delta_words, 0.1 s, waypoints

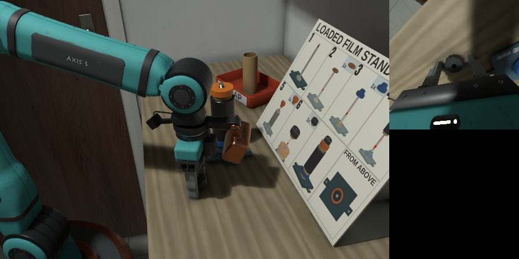R -37 516 624, 0 100 0, 21 0 98, 63. Camera 1391, -4 53 85, 100 8 0

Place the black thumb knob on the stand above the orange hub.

R up 1 close 40
